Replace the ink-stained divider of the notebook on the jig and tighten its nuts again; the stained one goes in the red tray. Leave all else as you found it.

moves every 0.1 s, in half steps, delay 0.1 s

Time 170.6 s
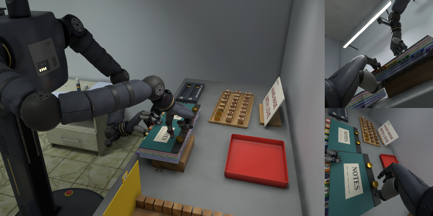C527 R513625465499600500592501538021t514522625i515572626m506543574r490540566l479540559e429571405 L494640500594517470484599504034t516479624i524429625m508430624r489457555l478458551e447620588

R502498501501562498500 Lt504453479m497521492
R502496501501546498500 Lt504453478
R499498502500524500500 Lt505452477m498521491
Li498524492
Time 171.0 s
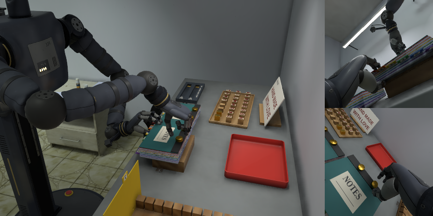C527 R513625465500600500600500506021t514522625i515572626m506543574r490540566l479540559e430572407 L494640500594517470484599505034t515479624i523429625m506429624r489457555l478458551e447620588

Lt506451477m500522491
R500498500500500500500 Lt506451476
Lt505451477
Lt505452477
R499500502 Lt504452478m498521491
Lt504453478i497523492
Lm498521492
Lt504453479
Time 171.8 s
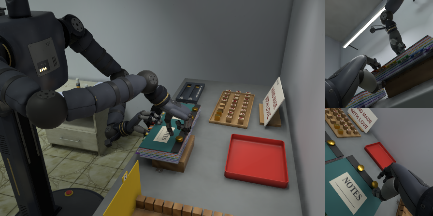C527 R514625465500600500600500505021t514522625i515572626m506543574r490540566l479540559e431572407 L494640500594517470484599504034t515479624i525429625m506429624r489457555l478458551e447620588

R498500499 Lt505452478
R496502501
Lt505453478
hold
R500498500 Lt504453479
hold
Li496523492
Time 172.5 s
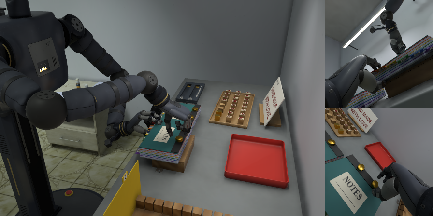C527 R513625465500600500600500505021t514522625i515572626m506543574r490540566l479540559e431572407 L494640500594517470484599504034t515479624i523429625m506429624r489457555l478458551e447620588

hold
Lt505453478
Lt505452477
Lt506451477i498524492m499522491
Lt506450476i498525492
hold
Lt506451476m500522491
Lt505451477
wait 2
Lt505452477i498524492
hold
Lt505452478m500521491
Lt505452477
Lt505452478
Lt504453478
Lm498521492
hold
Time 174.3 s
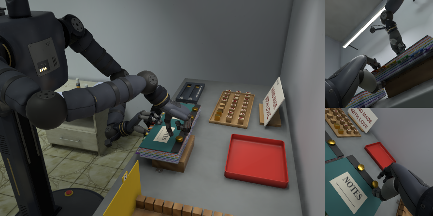C527 R513625465500600500600500505021t514522625i515572626m506543574r490540566l479540559e431572407 L494640500594517470484599504034t515479624i524429625m506429624r489457555l478458551e447620588

Li497523492
hold
Lt505453478
Lt505452477
Li498524492
Lm498521491
hold
Rt500501500i500499500 Lt505452478
R500506500500510500500
R502516501500520500500t500502500i500498500
R502520501500524500500
R502516501500522500500t500503500i500497500 Lt505453478m500521492
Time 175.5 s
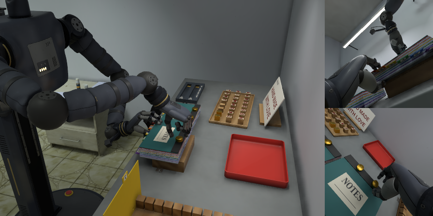C527 R514627465500600500600500495019t515523625i515571626m506543574r490540566l479540559e432574409 L494640500594517470484599505034t515479624i524429625m506430624r489457555l478458551e447620588

R500508500500514500500t500506500i500494500 Li497523492
Ri500494500
Rt500505500i500494500
Rt500503499i500497499 Lt504452478
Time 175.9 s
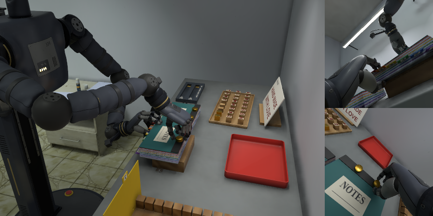C527 R514629465500600500599500486012t515527625i515566626m506543574r490540566l479540559e432575410 L494640500594517470484599504034t515479624i524429625m507429624r489457555l478458551e447620588

Rt501509497i501491497m500500498r500500498l500500499
Rt502515495i503485495m500500497r500500497l500500497
Rt502517495i503484495 Lt505453478
Rt502517495m500500497r500500497
Ri502484495m500500497r500500497l501501498 Lt505452478
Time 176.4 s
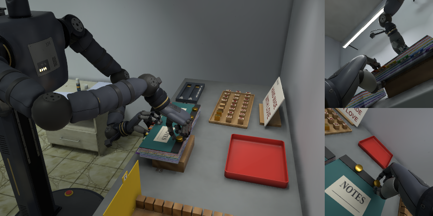C527 R514629465500600500599500487009t515529624i516564625m507543571r490540563l479540556e432575410 L494640500594517470484599504034t515479624i524429625m507429624r489457555l478458551e447620588

R499498502500498500500m500500497l501501498
R499498502500474500500m500500497r500500497l501501498e495488488
R500498500500446500500 Lt505453478
R498500499500428500500m500500497r500501497l500500498
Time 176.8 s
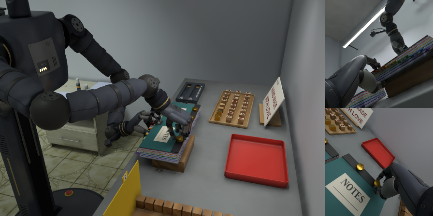C527 R514629465500600500600500506009t517529624i516564625m507544567r490540560l479541554e431573408 L494640500594517470484599504034t515479624i524429625m507429624r489457555l478458551e447620588

R497500501500422500500 Lt505452478
R499498502500428500500t497515495m500500497r500501498l500500498
R499498502501438498500
R500498500501460498500t495514495m500501498r499501499l500501499
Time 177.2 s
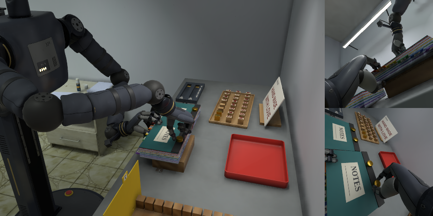C527 R514629465499600500586501551008t520531624i515564625m507544565r491541558l479541552e429573406 L494640500594517470484599504034t515479624i524429625m507429624r489457555l478458551e447620587

hold
hold
Rt495514496r500501499 Lt504453478
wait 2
R502498492
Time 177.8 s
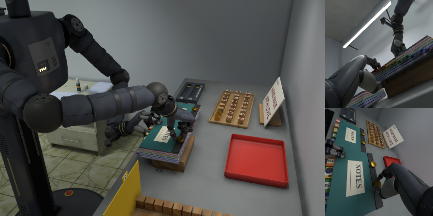C527 R514629466500600501579499561007t518531624i516562625m507545563r490542556l478542551e429574406 L494640500594517470484599504034t515478624i524429625m507429625r489457555l478458551e447620587

R502496492
R502492492
R502490494
hold
R502492494498500499500
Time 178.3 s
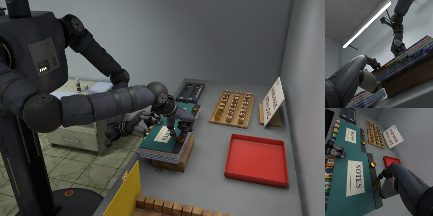C527 R514628466500600501579500561007t517531624i516562625m507545563r490542556l478542551e429573406 L494640500594517470484599504034t515478624i524429625m507429625r489457555l478458551e447620587

hold
hold
hold
hold
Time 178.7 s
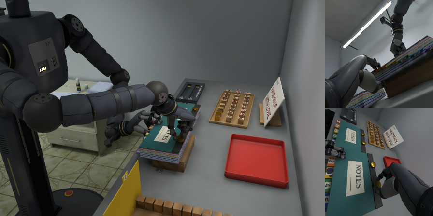C527 R513628466500600501579500561006t516532624i516561625m507545563r490542556l478542551e429573406 L494640500594517470484599504034t515478624i524429625m507429625r489457555l478458551e447620587

hold
hold
hold
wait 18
R502502494 Lt505453478
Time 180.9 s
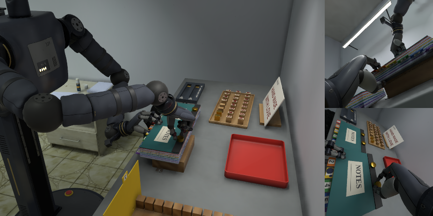C527 R513628466500600501579500561006t516532624i517561625m507545563r490542556l478542551e429573406 L494640500594517470484599504034t515478624i524429625m507429625r489457555l478458551e447620587

R502504494
R502506494
R502506494t499510497i501490497
Rt499503499i500497499
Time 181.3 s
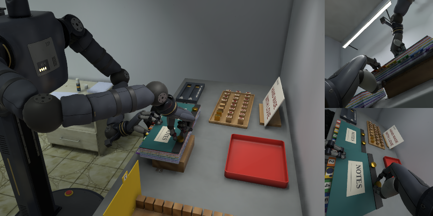C527 R513628466500600501579500561006t515532624i517561625m507545563r490542556l478542551e429573406 L494640500594517470484599505034t516478624i524429625m507429625r489457555l478458551e447620587

Rt500499500i500501500
Rt500498500i500502500
Ri500502500
Rt499499500
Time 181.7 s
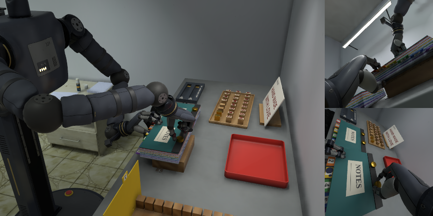C527 R514629466500600501579500561010t517529624i517563625m507545563r490542556l478542551e429574406 L494640500594517470484599505034t515479624i524429625m507429625r489457555l478458551e447620587

Rt498497500i500503500
Rt498494500i499506500m500499505r500500503l500499502
Rt498493500i499508500m500500506r500499504l501498505
Rt499495500i499505500m500500507r500498507l500499504
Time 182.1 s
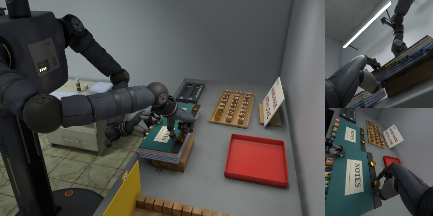C527 R514629465500600500579500561016t515525624i516568625m507544566r490542558l478541552e429574406 L494640500594517470484599504034t515479624i524429625m507429625r489457555l478458551e447620587

R497500501500502500500t500498500m499500506l500499502
R499500502500516500500m499499505r500500503l500500502
R499498502500530500500t500501500r500500502e501486496
R500498500500542500500m500500502r500500502
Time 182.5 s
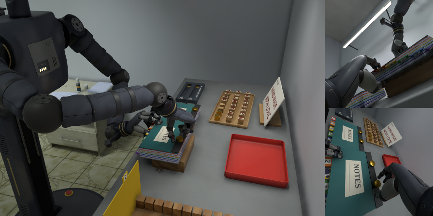C527 R514629465500600500586500552021t515522624i515572625m506543573r490541564l478540557e429572405 L494640500594517470484599504034t515479624i524429625m507429625r489457555l478458551e447620588

R498498499500550500500r500500502l500500502
R498500499500552500500
R500498500500550500500r500500501
R500500500500540500500
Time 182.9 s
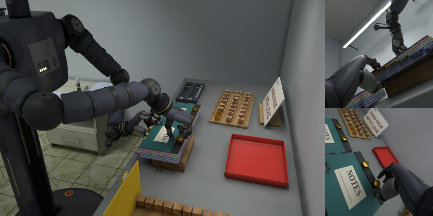C527 R514629465500600500599500517020t515522624i515572625m506543574r490541566l478540559e430572406 L494640500594517470484599504034t515479624i524429625m507429625r489457555l478458551e447620588

R499498502500528500500l501499501
hold
R497500501500504500500
hold
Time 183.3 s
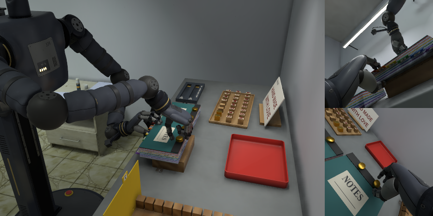C527 R514629465500600500600500504020t515522624i515572625m506543574r490540566l479539559e431573408 L494640500594517470484599504034t515479624i524429625m507429625r489457555l478458551e447620588

hold
hold
R500498500 Li498523493
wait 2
Lt504453479
Lt504454479i496522493m498520492
Lt504454480
Lt504455480
Lt505453479
Lt505453478i498523492m499521491
Lt505452478
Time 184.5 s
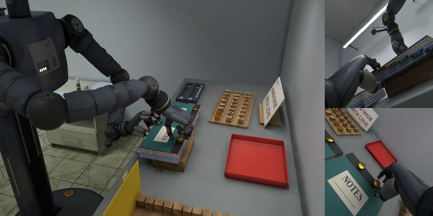C527 R514629465500600501600500504020t515522624i515572625m506543574r490540566l479539559e431573408 L494640500594517470484599505034t515478624i523429625m506429624r489457555l478458551e447620588

hold
Lt505452477
hold
Li497523492
hold
Lt505451477
Li498524492
Lt506451476m500522491
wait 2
Lt505452477m499521491
hold
Lt505452478
Li497523493m498521492
Lt505453478
Ri499500500
R499500502t500501500i500499500
R499502502t500506499i500495499m500500499r500500499l500500499
Rt500503500i500497500m500500501r499500500l500501500
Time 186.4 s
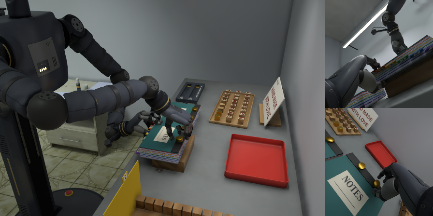C527 R514629465500600500600500504018t515524624i515571625m506543574r490540566l479539559e431573408 L494640500594517470484599505034t515479624i523429625m507429625r489457555l478458551e447620588

Rt500503500i500491500m500500501r499500500l500500501
Rt500502501i500493501m500500501r500500501l500500501
Ri500496500
Rt500499500
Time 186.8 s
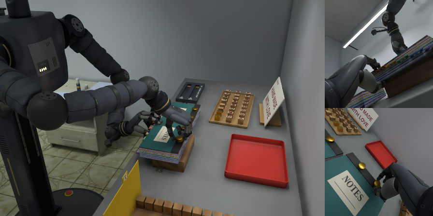C527 R514629465500600501600500504012t515526625i515565626m506543575r490540567l478539560e431573408 L494640500594517470484599505034t515479624i523429625m507429625r489457555l478458551e447620588

Rt501506498i501494498m500500499r500500499l501500499
Rt501512496i502487496m500500497r500500497l501500497
Rt501516496i502483495
Rt501515496m500500497r500500497
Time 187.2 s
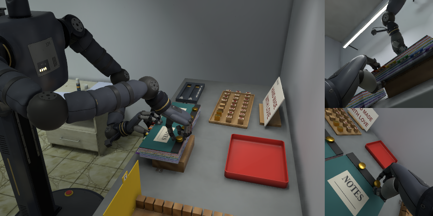C527 R514629465500600500600500504010t515528624i516563625m506543572r490540564l479539558e431573408 L494640500594517470484599505034t515479624i523429625m507429625r489457555l478458551e447620588

Rt501512497i502487496m500500497r500500497l501500497
Rm500500497r500500497
Rt502513497i502487496m500500497r500500497 Lt504453478
Rm500500497r500500497l500500498
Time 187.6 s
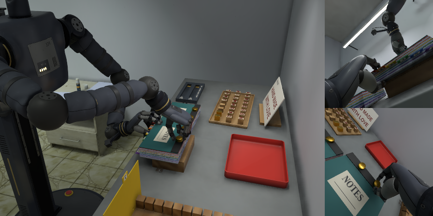C527 R514629465500600500600500504010t515528624i516563625m506544569r490540561l479539555e431573408 L494640500594517470484599505034t515479624i523429625m507429625r489457555l478458551e447620588

hold
Rt502515496i502486495m500500497r500501497l500501498
Rm500500497
Rm500500497
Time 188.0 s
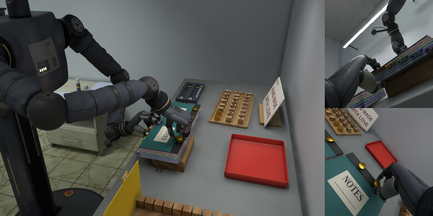C527 R514629465500600501600500504010t515528624i515563625m506544566r490540558l479540553e431573408 L494640500594517470484599505034t515479624i523429625m507429625r489457555l478458551e447620588

Ri503485495m500501498r499501498l500501499
R497496501
R497492501
R499490502m500501499r500502499l500501499
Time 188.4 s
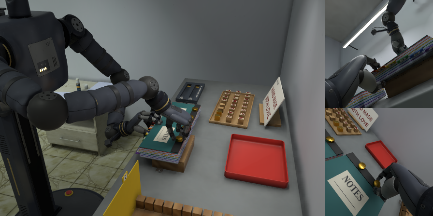C527 R514629465500600500600500504010t515528624i516563625m506545564r490541557l479541552e431573408 L494640500594517470484599505034t515479624i523429625m507429625r489457555l478458551e447620588

hold
hold
hold
R498498499
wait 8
Rt503515496
hold
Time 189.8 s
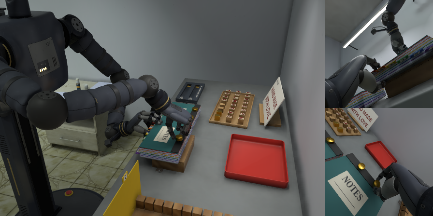C527 R514628465500600500600500504011t515528624i516562625m506545563r490543556l478542551e431572408 L494640500594517470484599505034t515479624i523429625m507429625r489457555l478458551e447620588

hold
hold
hold
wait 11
R497486497
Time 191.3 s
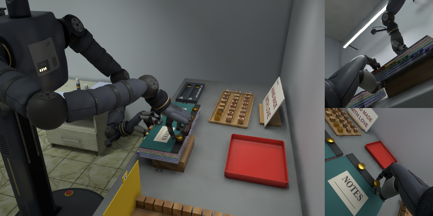C527 R514628465500600500600500504011t516528624i516562625m506545563r490543556l478542551e431572408 L494640500594517470484599505034t515479624i523429625m507429625r489457555l478458551e447620588

R494474492498498499500e495480488
R484472472498494499500e484476472
R470478449500490500500
R456488427502486501500
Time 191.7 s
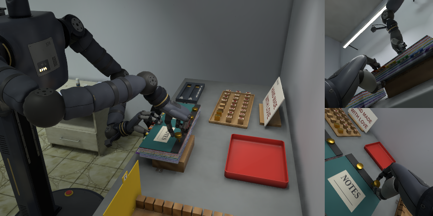C527 R513624462500600500600500506011t516528624i516562625m506545563r490543556l478542551e429569405 L494640500594517470484599504034t515478624i523429625m507429625r489457555l478458551e447620587

R449496415500484500500 Li499523492
R452516418500490500500
R462538434499498502500 Li498523493
R474568454499512502500e468526482 Lt504453479i497522493m499520492
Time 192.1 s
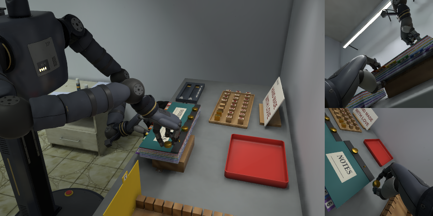C527 R502625443500600500599500516011t516528624i516562625m506545563r490543556l478542551e413570389 L494640500594517470484599504034t515479624i525429625m507430625r489457555l478458551e447620588

R486588471500524500500t503516496i501486495e484536497 Lt504454479
R491592482500526500500
R495582490500522500500 Lt504454480i497521493
R497562495500514500500
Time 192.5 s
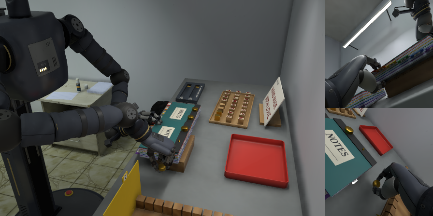C527 R499643437500600500600500501011t517528624i515563625m507545563r490543556l478542551e411579390 L494640500594517470484599504034t515479624i524429625m507429625r489457555l478458551e447620588

R499544497500506500500
R500526500
R499516502t501511497i502489497 Lt505453479i497522493m498520492
R500506500t500504499i500496499
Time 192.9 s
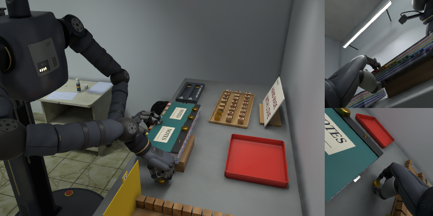C527 R499652437499600500600501496011t517528624i515563625m507545563r490543556l478542551e411583391 L494640500594517470484599504034t515479624i524429625m507429625r489457555l478458551e447620588

Rt500499500i500501500
Rt500498500i500502500 Lt505453478
Rt500497500i500503500 Lt505452478i498523493m500521492
Rt500496500i500504500
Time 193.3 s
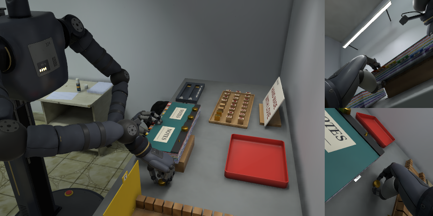C527 R499653437500600500600500496014t517526624i515565625m507545563r490543556l478542551e411583392 L494640500594517470484599505034t515479624i523429625m506429625r489457555l478458551e447620588

Lt505452477m499521491
Rt499498500i500503500m500499505r500498504l500498504 Lt505453478
Ri500502500m500498507r500499504l500499503 Lt504454479i497522493m499520492
Ri500502500m500498507r500498507l501498506
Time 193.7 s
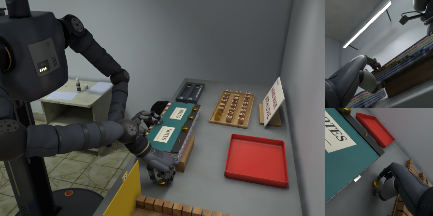C527 R499653437500600500600500496019t516523624i515569625m507545563r490542556l478541551e411583392 L494640500594517470484599504034t515479624i524429625m506429624r489457555l478458551e447620588

Rt499500500m500500506l500500503 Lt505453479
Rm500500505r500500504l500500503
Rm500500502r500500502l500500502
Rm500500502r500500502
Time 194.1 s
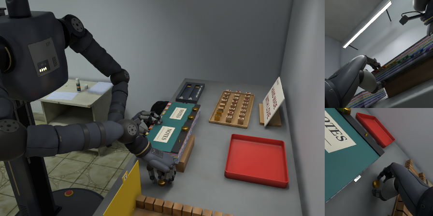C527 R499653437500600500600500496019t515523624i515571625m507543572r490541563l478540557e411583392 L494640500594517470484599504034t515479624i524429625m507429624r489457555l478458551e447620588

hold
Rr500500502l501500501
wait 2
Rl500499501
Rt500499500i500501500
R499480502
R499452502i500501500
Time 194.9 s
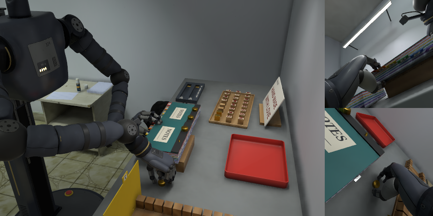C527 R499653437500600500600500496020t515522624i515571625m507543574r490541566l479539559e411583392 L494640500594517470484599504034t515479624i524429625m507429624r489457555l478458551e447620588

R500424500t500499500i500501500e500460485
R499406502500502500500t500499500e499450483
R505402512504504499500t500498500i500502500e507454492
R511412526509508499500i500501500
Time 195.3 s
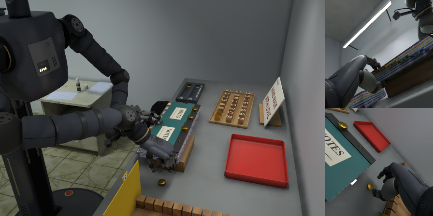C527 R499635437500600501600500495022t515521624i515572625m507543574r490541566l479539560e411573389 L494640500594517470484599504034t515479624i524429625m507429624r489457555l478458551e447620588

R522430549515516498500i500501500
R532452571522522496500
R540472586529528494500
R542488593535534490500e544528547
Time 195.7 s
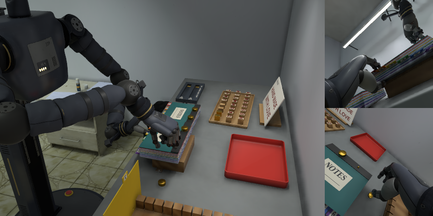C527 R505622449503599514598499482023t515520624i515574625m507543574r490541566l479539560e419573395 L494640500594517470484599504034t515479624i524429625m507429624r489457555l478458551e447620587

R542502595541538483500e535542549
R537514595544542478500
R533520590544542478500
R528522578543538478500
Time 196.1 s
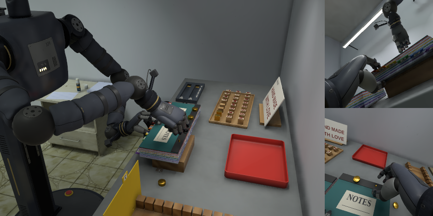C527 R513622468519591537591498458023t515520624i515574625m507543574r490541566l479539560e424581403 L494640500594517470484599504034t515479624i524429625m507429624r489457555l478458551e447620588

R521518561533530481500
R512514542523520486500e502540534
R505506523513512492500
R501502509
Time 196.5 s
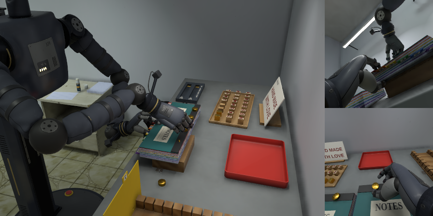C527 R519626482540576551579500438023t515520624i515574625m507543574r490541566l479539560e425594413 L494640500594517470484599504034t515479624i524429625m507429624r489457555l478458551e447620588

hold
hold
hold
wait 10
R498510499
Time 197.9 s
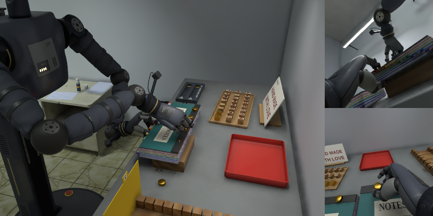C527 R519626483542574552577500436023t515520624i515574625m507543574r490541566l479539560e425595414 L494640500594517470484599504034t515479624i524429625m507429624r489457555l478458551e447620588

R497518501
R497520501
R499516502
hold
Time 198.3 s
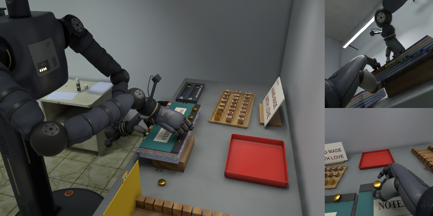C527 R519630483542574552577500436023t515520624i515574625m507543574r490541566l479539560e424597415 L494640500594517470484599504034t515479624i524429625m507429624r489457555l478458551e447620588

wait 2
Rt500503500i500497500
Rt501512498i501489498m500500498r500500498l500501498
Rt500507500i500493500m499500500r500499500l501500500
R497500501t500508500i500492500m500500501
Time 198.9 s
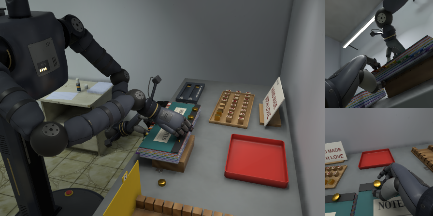C527 R519630483542574552577500436014t516526624i516567624m507543573r490541565l478539559e424598415 L494640500594517470484599504034t515479624i524429625m507429624r489457555l478458551e447620588

Rt501514496i502486496m499500500r500500499l501500500
Rt503533486i505468485m500500497r500500497l500500498
Rt507546472i509455470
Ri508457471m500500497r500500497l501500497
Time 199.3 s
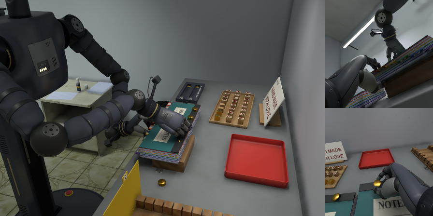C527 R519630483542574552577500436008t515530623i517564625m506543573r490540565l479539558e424598415 L494640500594517470484599504034t515479624i524429625m507429624r489457555l478458551e447620588

Rt507547472i508454470m500500497r500500497
Rt507545473i509453470m500500497r500500497l501501498
Rt507543474i510451469m500500497r500500497l500500498
Rm500500497r500500497l500500498
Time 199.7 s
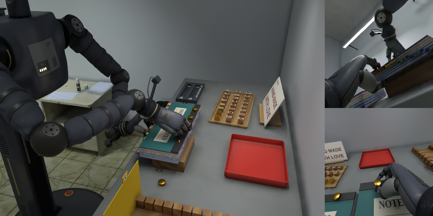C527 R519631484542574552577500437006t515534622i516566624m506543569r490540561l480539555e424598415 L494640500594517470484599504034t515479624i524429625m507429624r489457555l478458551e447620588

hold
R501498496500494500500m500500497r500501498l500501498 Lt505453479
R501498496500484500500
R502500494500476500500
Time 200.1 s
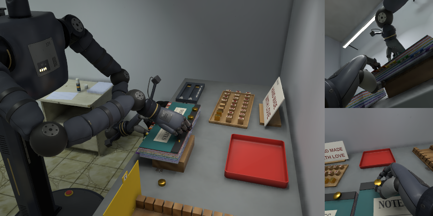C527 R519630484540574553580500439006t515534622i515567624m506544565r491540558l479540553e424597415 L494640500594517470484599504034t515479624i524429625m507429624r489457555l478458551e447620588

R504500495500472500500m500501498r499501498l500501499
R504498495500472500500
R504498495500472500500e505466478
R503498497500470500500m500501500r500502499l500501499
